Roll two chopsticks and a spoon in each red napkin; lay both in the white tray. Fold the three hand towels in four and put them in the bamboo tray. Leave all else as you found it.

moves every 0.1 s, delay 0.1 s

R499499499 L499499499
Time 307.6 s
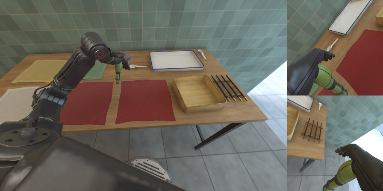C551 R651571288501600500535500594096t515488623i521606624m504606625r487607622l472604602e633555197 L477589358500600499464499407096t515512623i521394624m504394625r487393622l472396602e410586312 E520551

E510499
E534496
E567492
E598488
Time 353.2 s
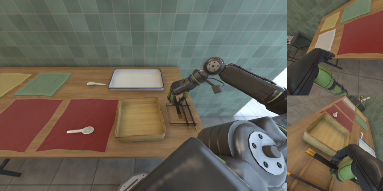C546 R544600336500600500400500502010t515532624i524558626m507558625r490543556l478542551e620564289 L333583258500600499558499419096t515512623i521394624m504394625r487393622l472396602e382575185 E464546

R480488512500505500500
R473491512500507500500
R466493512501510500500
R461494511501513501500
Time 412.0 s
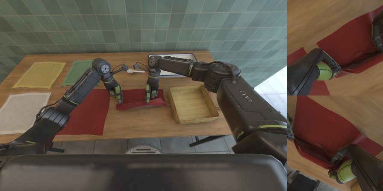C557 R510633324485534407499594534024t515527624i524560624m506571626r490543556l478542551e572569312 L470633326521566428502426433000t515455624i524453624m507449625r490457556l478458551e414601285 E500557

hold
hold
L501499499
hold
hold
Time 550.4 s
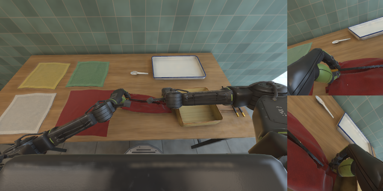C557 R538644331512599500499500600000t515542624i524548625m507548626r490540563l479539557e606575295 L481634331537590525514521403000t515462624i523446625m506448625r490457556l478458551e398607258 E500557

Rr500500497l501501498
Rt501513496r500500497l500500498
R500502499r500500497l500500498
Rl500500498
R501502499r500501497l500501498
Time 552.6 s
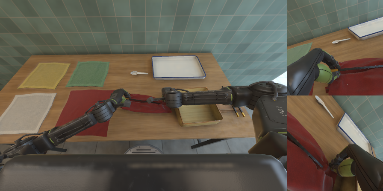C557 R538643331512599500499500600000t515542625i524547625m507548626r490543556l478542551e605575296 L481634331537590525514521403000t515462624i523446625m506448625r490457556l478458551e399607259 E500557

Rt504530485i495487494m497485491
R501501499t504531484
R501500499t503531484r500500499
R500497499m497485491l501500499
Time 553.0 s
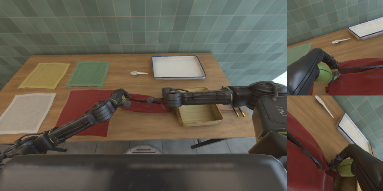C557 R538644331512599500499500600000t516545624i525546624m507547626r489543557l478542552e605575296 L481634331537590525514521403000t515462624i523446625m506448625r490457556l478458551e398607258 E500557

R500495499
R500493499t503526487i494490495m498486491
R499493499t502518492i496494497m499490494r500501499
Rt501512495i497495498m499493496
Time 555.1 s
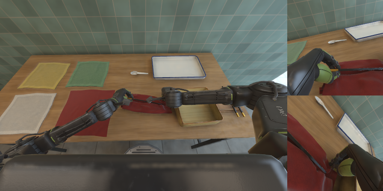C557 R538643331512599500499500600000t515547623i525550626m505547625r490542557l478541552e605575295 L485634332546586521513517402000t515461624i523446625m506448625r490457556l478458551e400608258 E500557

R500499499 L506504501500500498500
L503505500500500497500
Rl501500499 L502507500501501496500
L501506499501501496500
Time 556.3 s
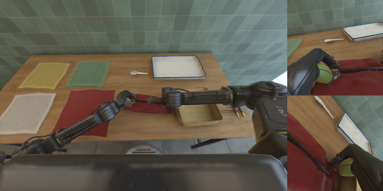C557 R538643331512599500499500600000t515547623i525550626m505547625r489543556l478541551e605575295 L489639333551583521513517402000t515461624i523446625m506448625r490457556l478458551e402610256 E500557

hold
hold
Lt502486495i498507497m499505497
Lt502489496i498505498m499503498r500500501l500501501
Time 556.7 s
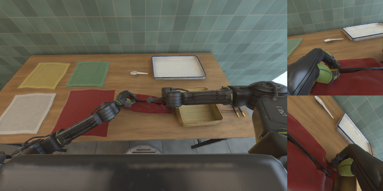C557 R538643331512599500499500600000t515547623i525550626m505547625r489543556l478541551e605575295 L489639332551583521513517402000t514461624i525446625m507449625r490457556l478458551e402611256 E500557

Lt501498498i499499499m500496499r500501504l501502502
Lt501508500i501492500m500488500r500502508l500501505
Lt501512501i501490500m500487501r500501505l500501505
Lt500512501i499490500m500489501l500501503
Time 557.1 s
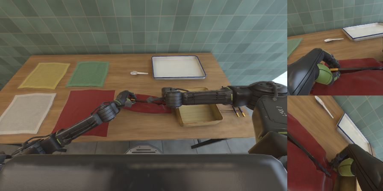C557 R538643331512599500499500600000t515547623i525550626m505547625r489543556l478541551e605575295 L489639332551583521513517402010t515465623i525440625m506440624r490459562l478460555e402611256 E500557

Li499495500m500496500r500500502l500500502
L500500499m500499500
Lr500500502l501500502
Lr500500502
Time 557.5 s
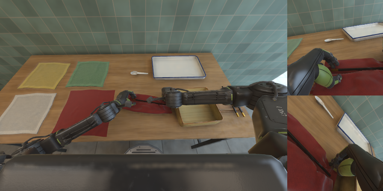C557 R538643331512599500499500600000t515547623i525550626m505547625r489543556l478541551e605575295 L489640333551583521513517402026t515474624i524433625m506433625r490459564l478460557e402611256 E500557

Lt500500501
L500498500t500499500r500501501l500501501
Lt500499500
L499496500t500499500
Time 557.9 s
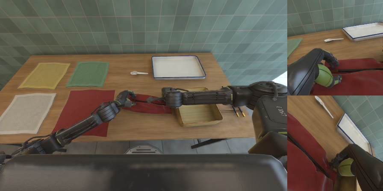C557 R538643331512599500499500600000t515547623i525550626m505547625r489543556l478541551e605575295 L489639333551583521513517402025t515473624i524433625m506433625r490460566l479461559e402611256 E500557

L498494500e496496505
L498494500
L499496500
hold
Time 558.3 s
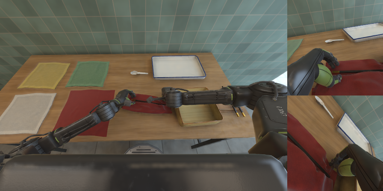C557 R538643331512599500499500600000t515547623i525550626m505547625r489543556l478541551e605575295 L488638333551583521513517402025t515473625i524433625m506433625r490460566l478461559e401609258 E500557

hold
hold
R500497500 L498493500499501503500t500512500i500488500m500488500
R500495500 L495487502497502506500t500513500m500487500
R500494500 L493486504496502508500
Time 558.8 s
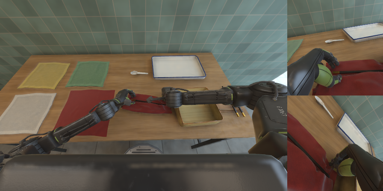C557 R538642331512599500499500600000t515547623i525550626m505547625r489543556l478541551e605574296 L488636333550584520512517402030t515475625i524430625m506430625r490460566l478461559e400608259 E500557

R500494500t502513495i497491497m500492496 L493488505496503509500
R500494500t502516493i496490496m500491495 L493492506496505509500i500499500
R500494500t503519491i496489495m501490494 L493496507496506510500
R500494500t500496501i500501500m502504500r500500501l500500501 L493499507496507511500
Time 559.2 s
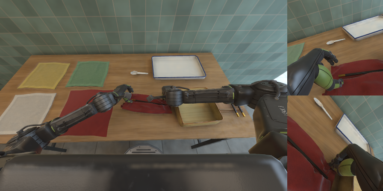C557 R538640332512599500499500600000t515547623i524548625m504546625r489543556l478541551e606573296 L485632335539591513505512401050t515485625i524421625m506420625r490460566l478461559e399604267 E500557

R500494500t500496501i499501500r501498504l501499504 L494500508496508510500
R500495500t500505498i497496498m500499498r501498506l501498505 L494500508496509509500
R501496500t501513494i496491496m500494496r500500499l501500500 L495500507497508509500
R501497499t501508496i498493497m500496498r500501497 L497500504499505505500
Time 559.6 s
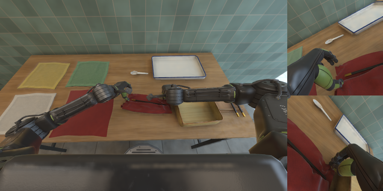C557 R538638332512599500499500600000t516547623i524552626m506549625r490541560l479540554e606572296 L481632338526597503491505401050t515486625i524421625m506420625r490460566l478461559e399599274 E500557

Rt500500499i500496499m499500500
Rt500498500i500498499m499501500r500501499l500501499 L500499498500500500500
Rm499501501r499500501l500500501
Rr500499502
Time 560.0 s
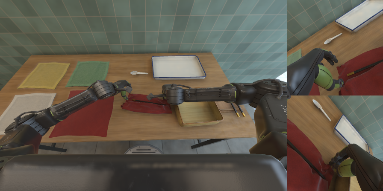C557 R538637332512599500499500600000t516547622i525552626m505549624r490542557l479541552e606572296 L480633339521598501487503401050t515486625i524421625m506420625r490460566l478461559e399597276 E500557

Rt500499500i499498500r500499502l500499502
Rm500501500r500500502
Rr500500501
Rt500499500r500500501l501500501 L501499499
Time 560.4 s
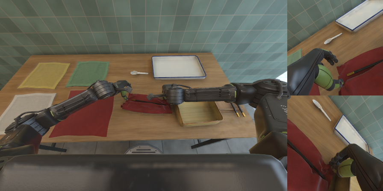C557 R538638332512599500499500600000t516547622i525552626m505549625r490542559l478540554e606572296 L480632339521598501487503401050t515486625i524421625m506420625r490460566l478461559e399597276 E500557

Ri500498499
Rm500502501
hold
Rt500499500
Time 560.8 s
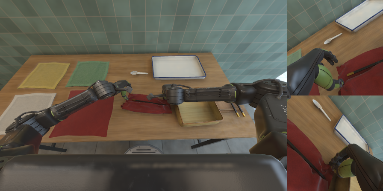C557 R538638332512599500499500600000t516546622i525552626m505549625r490542560l479540555e606572296 L480633339521598501487503401050t515486625i524421625m506420625r490460566l478461559e399597276 E500557

R500498499t500496500i500501500m499504501 L501501499500500502500t500497500i500501500m500501500
R500497499500500501500t500484502i502511502m500515503r500500502l500500502 L502505500500500504500t501490499i499504500m500504499r500500498l501500499
R500496499t499471502i501525501m499525502l501498503 L503509500500500506500t500496500i500502500m500502500r499500500l501500500
R500495498500500501500t500471501i501526500m501526500r500500502l500498503 L503510500501499508500t500490498i499506499m500506499r500500498l500499499
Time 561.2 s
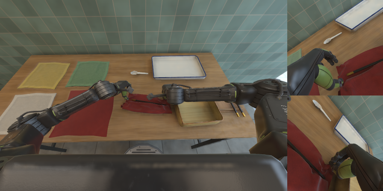C557 R538637332511599500499500600007t516537623i527559627m504559627r490542562l479540556e607572295 L481634340517598500487503401042t515480624i524423625m506423625r490460565l479461559e402599278 E500557

R500494498500500502500r500500502l500499502 L503510500501499508500t499503500i500501500m500501500r500500501l500500501
R501495498t500492500i498507499r500500502 L503509500500500507500
R500497499500500501500i497501499m501502499l500500501 L502507499500500505500
R500498499r500499501
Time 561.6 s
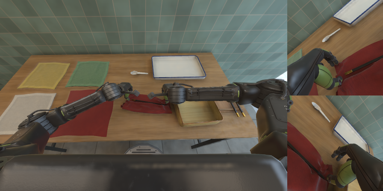C557 R538635332509600500499500600052t515513623i526580626m505580626r490542564l479539558e607571295 L482639340507600501487502401040t515480624i523425625m506425625r490460566l479461559e405600280 E500557

Rt500501501m501499500r500499501
Rt500501500r500499501 L500499499
Ri500499500m501499500r500499501
Rt500501500 L500501498
L500504497
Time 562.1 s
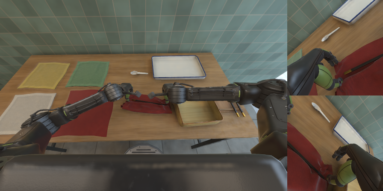C557 R538635332509600500499500600051t515514624i524580626m506580626r490540565l478538559e608571295 L482639340505600501487502401043t514482624i523425625m506424625r490460566l479461560e406601280 E500557

L500505497
hold
hold
hold
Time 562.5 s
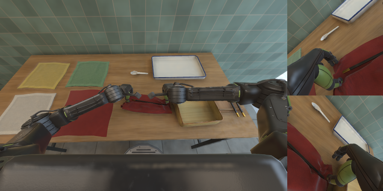C557 R538635332509600500499500600050t515514624i524579626m507579626r490540566l478538559e608571295 L482641339505600501487502401043t514482624i523425625m506424625r490460566l479461560e406601279 E500557

hold
L500501499
L500502499
L500503499t501500500
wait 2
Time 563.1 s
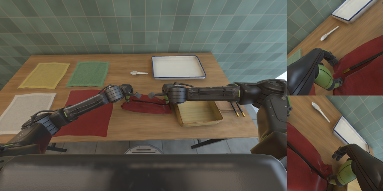C557 R538635332509600500499500600050t515514624i524579626m507579626r490540566l478538559e608571295 L482642340506600501487502401043t514482624i523425625m506424625r490460566l479461560e406602280 E500557

L500503499500500501500t501500501
L500502499t502500501
L499502499500500500500
hold
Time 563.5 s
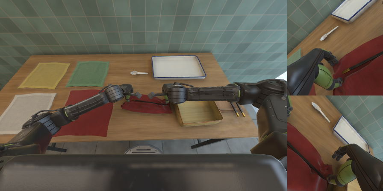C557 R538635332509600500499500600050t515514624i524579626m507579626r490540566l478538559e608571295 L482641340505600501487502401043t514482624i523425625m506424625r490460566l479461560e407602280 E500557

hold
hold
Lt501495500i500504500m500504500
hold
L500503499i500504500m500504500
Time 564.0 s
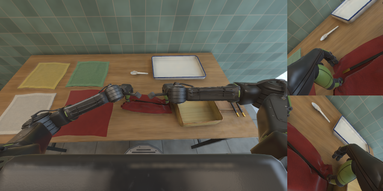C557 R538635332509600500499500600050t515514624i524579626m507579626r490540566l478538559e608571295 L482641340505600501487501401040t515481625i523427625m506426625r490460566l479461560e407601280 E500557

Lt500494499i500504500m500504500
Li500504500m500504500
L499502499t501495500i500504500m500504500
Li500504500m500504500
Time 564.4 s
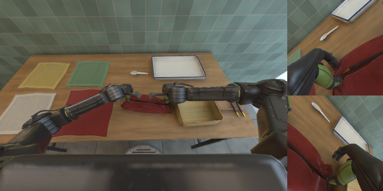C557 R538635332509600500499500600050t515514624i524579626m507579626r490540566l478538559e608571295 L482642340505600501487501401031t514478624i523432625m506432625r490460566l479461560e407602280 E500557

Lt500496500i500504500m500504500
Lt500495500i500504500m500504500
Lt500494500i500504500m500504500
Li500504500m500504500
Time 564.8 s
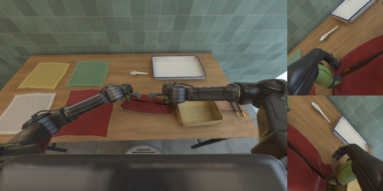C557 R538635332509600500499500600050t515514624i524579626m507579626r490540566l478538559e608571295 L482641340505600501487501401022t515475625i523438625m506437625r490460566l479461560e407602280 E500557

Lt500494500i500505500m500504500
Lt500494499i500505500m500504500
Lt500493499i500505500m500504500
Lt500494500i500505500m500504500
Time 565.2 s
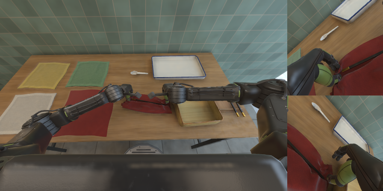C557 R538635332509600500499500600050t515514624i524579626m507579626r490540566l478538559e608571295 L482642340505600501487501401012t515469624i524444625m506442625r490460566l479461560e407602280 E500557

Li500505500m500504500
L499503499t500495500i500505500m500504500
L499503500t501493499i500506499m500504500
Lt501492499m500504500
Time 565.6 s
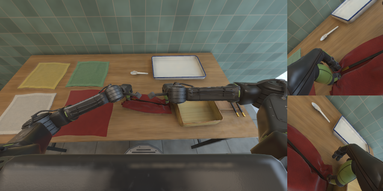C557 R538635332509600500499500600050t515514624i524579626m507579626r490540566l478538559e608571295 L482641340505600501487502401004t514467625i524449626m506447625r490460566l479461560e407602280 E500557

L499502500i500504499m500504500
Lt500494499m500505500
Lt500493499
Lt500493498i499503499m500502499
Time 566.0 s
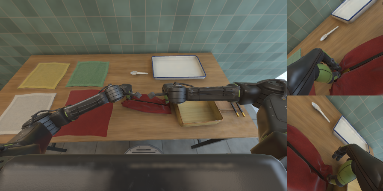C557 R538635332509600500499500600050t515514624i524579626m507579626r490540566l478538559e608571295 L482641340505600501487502401000t515464625i525452625m506451626r490460566l479461560e407602280 E500557

Lt501485496i497506498m499505497r500499498l500499498
Lt502479492i496509496m499509495r500500497l501500497
Lt502478492r500500497l501500497
Lt502479492i497510496r500500497l501499497
Lr500500497l501500498
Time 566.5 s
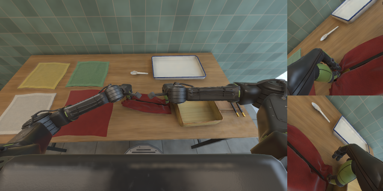C557 R538635332509600500499500600050t515514624i524579626m507579626r490540566l478538559e608571295 L482641340505600501487502401000t515462625i524451625m507451625r490460563l479461557e407602280 E500557

Lr500500497l500500498
L499503499r500500497l500500498
Ll500500498
Lr500499497l500499498
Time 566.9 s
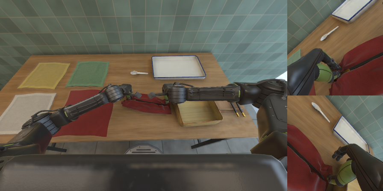C557 R538635332509600500499500600050t515514624i524579626m507579626r490540566l478538559e608571295 L482641340505600501487502401000t515462625i524452625m507451625r490460559l479460554e407602280 E500557

L499502500l500499498
hold
Lr499499499l500499499
L499503500
Lr500498499
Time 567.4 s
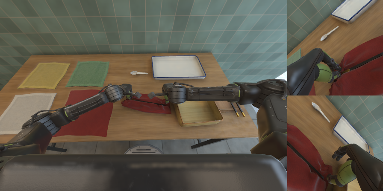C557 R538635332509600500499500600050t515514624i524579626m507579626r490540566l478538559e608571295 L482641340505600501487502401000t515463625i524452625m507451625r490458556l478459551e407602280 E500557

L499502500
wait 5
L499502500
hold
L500503500
hold
L499502500
hold
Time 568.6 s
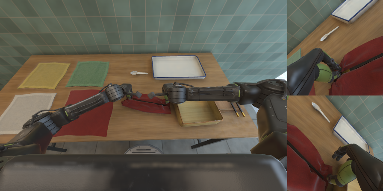C557 R538635332509600500499500600050t515514624i524579626m507579626r490540566l478538559e608571295 L482641341505600501487502401000t515463625i524452625m507451625r490457556l478458551e407602280 E500557

hold
L499502499
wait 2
L499501499
L499499499
L499496499
L499493499
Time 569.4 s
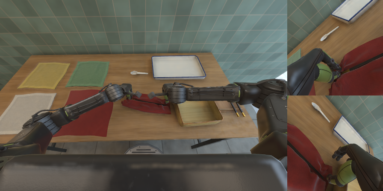C557 R538635332509600500499500600050t515514624i524579626m507579626r490540566l478538559e608571295 L482641341505600501487502401000t515463625i524452625m507451625r490457556l478458551e407602280 E500557

L499491499
L499490499
hold
L500497499
